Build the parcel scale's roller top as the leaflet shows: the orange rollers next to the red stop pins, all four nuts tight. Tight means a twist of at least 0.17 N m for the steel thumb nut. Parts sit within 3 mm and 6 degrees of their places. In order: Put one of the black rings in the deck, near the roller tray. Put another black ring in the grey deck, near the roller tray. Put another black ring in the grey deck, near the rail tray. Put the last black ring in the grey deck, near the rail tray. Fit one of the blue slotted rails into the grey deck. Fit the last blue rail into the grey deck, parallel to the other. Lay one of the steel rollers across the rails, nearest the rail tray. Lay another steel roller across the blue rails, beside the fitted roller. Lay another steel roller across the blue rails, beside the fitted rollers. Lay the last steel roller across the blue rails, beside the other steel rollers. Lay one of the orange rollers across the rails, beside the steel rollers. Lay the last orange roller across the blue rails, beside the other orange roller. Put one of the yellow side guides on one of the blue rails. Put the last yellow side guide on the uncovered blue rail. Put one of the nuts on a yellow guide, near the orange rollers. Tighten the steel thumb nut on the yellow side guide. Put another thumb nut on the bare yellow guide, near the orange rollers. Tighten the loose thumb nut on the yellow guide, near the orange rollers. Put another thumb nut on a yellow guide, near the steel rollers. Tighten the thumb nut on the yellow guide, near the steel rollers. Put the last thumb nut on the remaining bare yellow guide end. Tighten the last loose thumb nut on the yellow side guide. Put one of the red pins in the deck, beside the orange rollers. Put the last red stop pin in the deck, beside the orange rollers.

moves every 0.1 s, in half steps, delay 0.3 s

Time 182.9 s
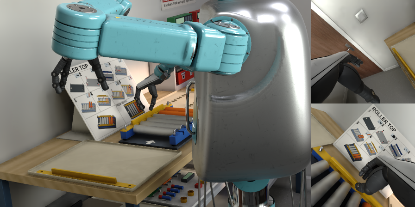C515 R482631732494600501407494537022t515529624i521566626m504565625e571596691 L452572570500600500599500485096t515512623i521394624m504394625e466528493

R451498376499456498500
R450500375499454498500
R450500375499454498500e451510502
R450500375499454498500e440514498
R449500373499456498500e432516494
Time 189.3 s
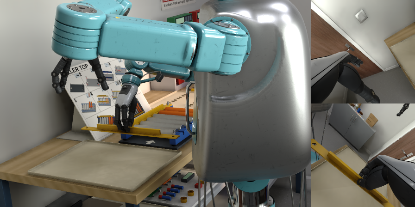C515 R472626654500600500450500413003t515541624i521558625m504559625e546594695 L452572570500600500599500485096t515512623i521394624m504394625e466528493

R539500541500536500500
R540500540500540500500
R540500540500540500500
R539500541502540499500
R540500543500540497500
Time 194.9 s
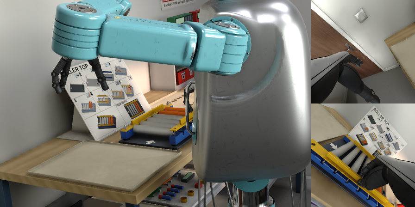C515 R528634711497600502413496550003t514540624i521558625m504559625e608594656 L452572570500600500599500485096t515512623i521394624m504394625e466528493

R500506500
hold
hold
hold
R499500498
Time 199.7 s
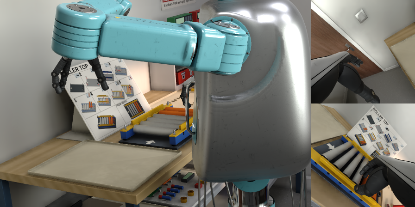C515 R528629715500600501412499548034t515523624i521571626m504572625e608592662 L452572570500600500599500485096t515512623i521394624m504394625e466528493

R500500500
hold
hold
hold
B499497500
B498488500
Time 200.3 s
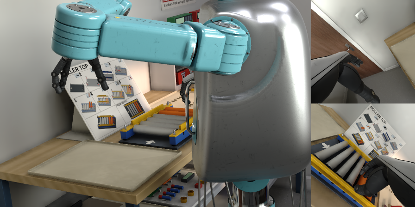C515 R528627720500600500412500548034t515523624i521571626m504572625e607590667 L452572570500600500599500485096t515512623i521394624m504394625e466528493

B495474500
B493461501
B491452501
B489445501
B488440501
B488439501
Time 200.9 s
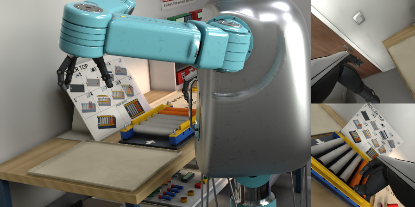C515 R531627729500600501412500548034t515523624i521571626m504572625e610590677 L455572579500600500599500485096t515512623i521394624m504394625e470528503

B489442501
B490448501
B492456501
B494466500
B496479500
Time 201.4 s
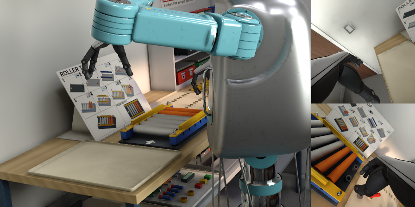C515 R542628763500600500412500548034t515523624i521571626m504572625e622590713 L467572613500600500599500485096t515512623i521394624m504394625e483528538

B498492500
hold
hold
hold
hold
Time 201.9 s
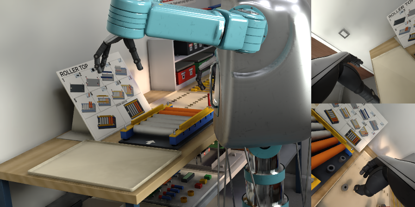C515 R547628775500600500412500548034t515523624i521571626m504572625e626590723 L472572626500600500599500485096t515512623i521394624m504394625e486528549

hold
hold
R500516497
R502534499
R500548497
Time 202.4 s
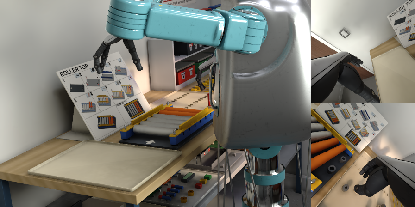C515 R546627774500600500412500548034t515523624i521571626m504572625e626590723 L471572624500600500599500485096t515512623i521394624m504394625e486528548

R502554496
R502556496
R500556497
R500554500
R500548500
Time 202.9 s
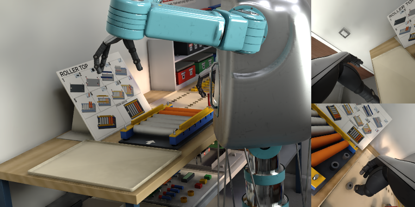C515 R547637774500600500412500548034t515523624i521571626m504572625e625593720 L471572625500600500599500485096t515512623i521394624m504394625e486528548

R500536500
R500526500
R500514500
hold
hold
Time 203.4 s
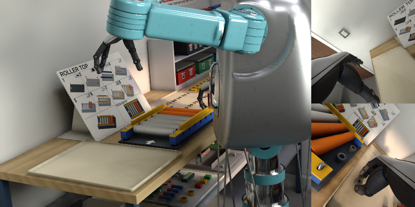C515 R547650774500600500412500548034t515523624i521571626m504572625e622597717 L471572625500600500599500485096t515512623i521394624m504394625e486528548

Rt500505500i500495500m500496500
hold
Ri500494500m500496500
Rt500504500i500494500m500496500
Rt500504500i500494500m500496500
Rt500504500i500493499m500496500
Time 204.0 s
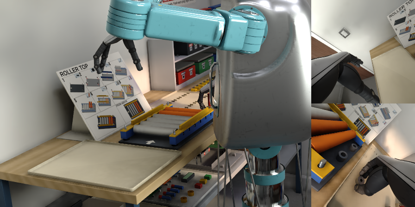C515 R547651774500600500412500548028t515526624i521568626m504569625e622597716 L471572625500600500599500485096t515512623i521394624m504394625e486528548

Rt500499500i500497499m500496500
Rm500496500
Rm500495500
Rt501506499i500496499m500500499
Rt501512497i500493498m500500499
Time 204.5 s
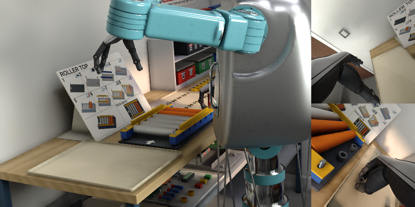C515 R547651774500600500412499548020t515528625i521563626m504563625e622597716 L471572625500600500599500485096t515512623i521394624m504394625e486528548

Rt501516496i499490497m500498498
Rt501514496e495508494
Re485520484
Rm501497499e477530477
R500492500e480524480
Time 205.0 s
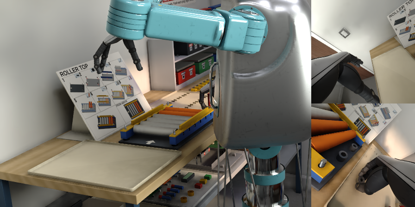C515 R547651774500600500412500548018t514530624i521562625m504562625e622598716 L471572625500600500599500485096t515512623i521394624m504394625e486528548

R500476500e492508493
R500460500500494500500
R501448502500484500500
R500446500500468500500
R497452500500450500500
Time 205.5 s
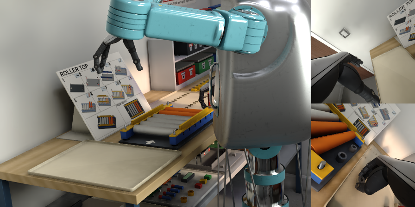C515 R547649774500600500412500548018t514530624i521562625m504562625e619602712 L471572625500600500599500485096t515512623i521394624m504394625e486528548

R496458501499436498500
R493460500499432498500e494462568
R490460500500432500500
R484462499500430500500
R477466500500430500500
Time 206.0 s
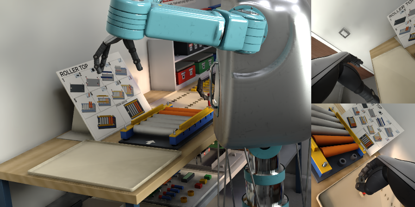C515 R547636774500600500401500515018t514530624i521562625m504562625e623592725 L471572625500600500599500485096t515512623i521394624m504394625e486528548

R472472499500432500500t503512497m500496499
R467478500500432500500
R464484499499430498500
R462488499500432500500
R459494499500432500500
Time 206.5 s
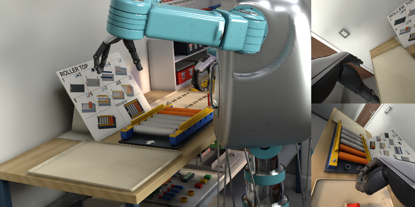C515 R541627773500600501414500448018t515530624i521562625m504562625e612583746 L471572625500600500599500485096t515512623i521394624m504394625e486528548

R459496499500432500500
R459498499500432500500
R462500499500434500500
R466500498500440500500
R469500499500448500500
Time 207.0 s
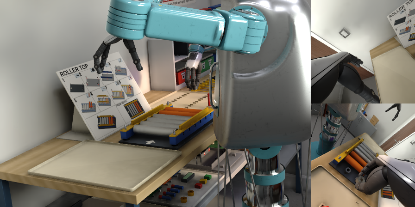C515 R532625773500600500456500410018t515529624i521562625m504562625e597575758 L471572625500600500599500485096t515512623i521394624m504394625e486528548

R473500501500452500500
R473500501501452502500
R472500499501452502500
R468502497500446500500e432526489
R460502497502438499500e424510490
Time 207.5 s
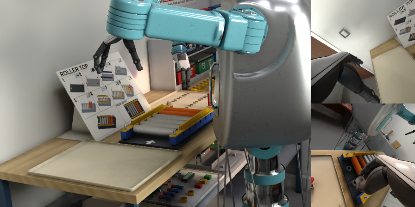C515 R522624773500600500512500401018t515529624i521562625m504562625e575566766 L471572625500600500599500485096t515512623i521394624m504394625e486528548

R458500497503434500500e425490494
R460500497500436500500e431476495
R462502499500436500500e435470494
R462504499501434502500e441472492
R464512499501446502500e449484489
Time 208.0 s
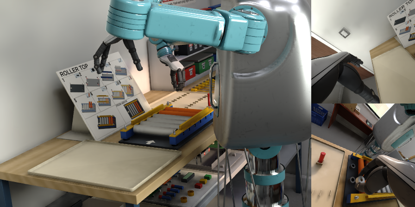C515 R514625772500600500556500417018t515529624i521562625m504562625e560569764 L471572625500600500599500485096t515512623i521394624m504394625e486528548

R472520499502466499500e463494485
R484518499502484499500e477504490
R494508499
R500502500
hold
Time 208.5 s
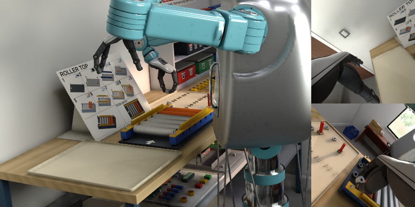C515 R505627772500600500589500454018t515529624i521562625m504562625e545564761 L471572625500600500599500485096t515512623i521394624m504394625e486528548

Rt501513497
R500504500
R499514498
R499526498
R497528500
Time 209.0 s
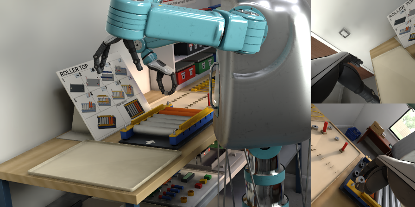C515 R504628772500600500590500456018t515529624i521562625m504562625e544564761 L471572625500600500599500485096t515512623i521394624m504394625e486528548

R500524500
R500518500
R500512500
R500508500
R500508500
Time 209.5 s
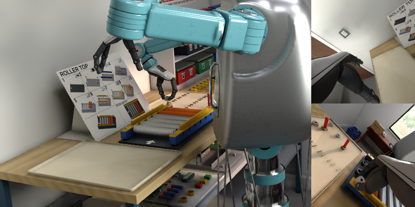C515 R504634772500600500590500456018t515530624i521562625m504562625e543567759 L471572625500600500599500485096t515512623i521394624m504394625e486528548

hold
hold
hold
R500504500t501514496i500490497m500496498
R500510500
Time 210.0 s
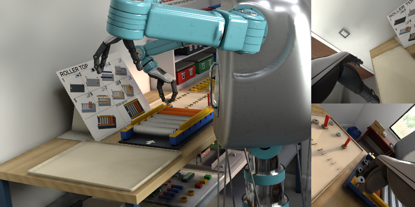C515 R504636772500600500590500456018t515530624i521562625m504562625e542568759 L471572625500600500599500485096t515512623i521394624m504394625e486528548

R500514500t502515496
R500514500
Ri499490497m500495498
hold
hold
R500502500500506500500
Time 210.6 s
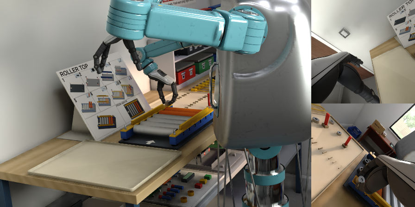C515 R504639772500600500590500456017t514530624i522562625m504562625e541569758 L471572625500600500599500485096t515512623i521394624m504394625e486528548

R500500500500544500500
R500502500498584501500
R502502499498604501500
R502502499500608500500
R502502499500610500500e572488528
R499502498500610500500
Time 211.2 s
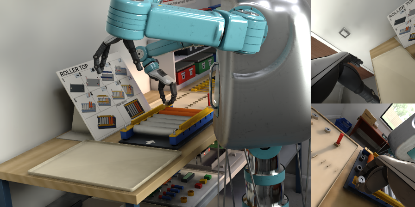C515 R504639772500600500572500431017t514530624i521562625m503562625e543569758 L471572625500600500599500485096t515512623i521394624m504394625e486528548

R499502498498610501500
R499500498500610503500t503513496m501496499
R499500498500610503500
R499500498498608501500
R499500498498604501500
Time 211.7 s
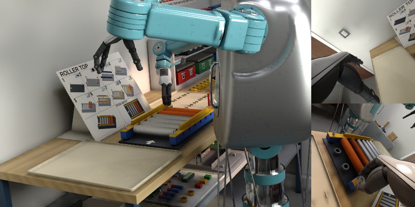C515 R504639772501600500483501402017t514530624i521562625m503562624e561566765 L471572625500600500599500485096t515512623i521394624m504394625e486528548

R500502500500598500500
R502502499500574500500
R502500499498544501500
R500502500500524500500
R500502500500518500500
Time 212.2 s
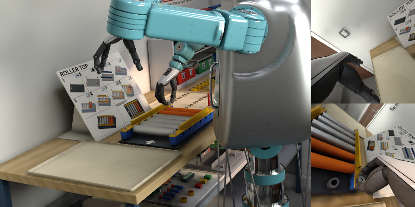C515 R504639771501600500407501464017t515530624i521562625m504562625e579545768 L471572624500600500599500485096t515512623i521394624m504394625e486528548

R502500499500518500500t503514496m500496498
R500500500500518500500
R501502502500518500500
R500500500500520500500e493490500
R502502499502520499500t504515495i499489496m500495498
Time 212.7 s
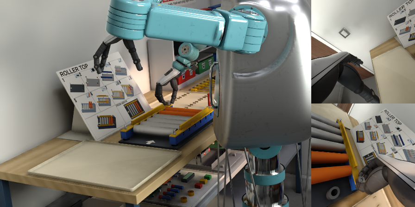C515 R504639771500600500401500484017t514530624i521562625m504562625e579543768 L471572625500600500599500485096t515512623i521394624m504394625e486528548

R502502499500518500500
R502500499500518500500
R502500499500522500500t504517495i499487496
R502502499500532500500t504518494i499486495m501494497
R499502498500542500500
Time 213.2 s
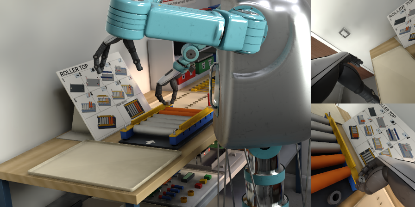C515 R504639771500600500400500501017t515530624i521562625m503562625e578540768 L471572625500600500599500485096t515512623i521394624m504394625e486528548

R499500498500546500500
R499500498500546500500t504519494
R499500498500556500500
R497500500500580500500
R497500500500600500500
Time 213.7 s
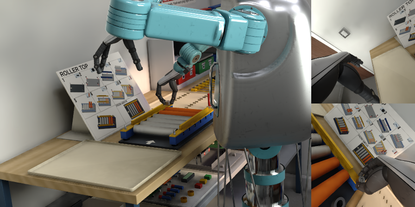C515 R504639771500600500405500530016t515531624i521562625m504562624e581543768 L471572625500600500599500485096t515512623i521394624m504394625e486528548

R497500500500608500500
R498500501500610500500
R498500501500610500500e436570488
R498500501499610498500
R498500501499610498500
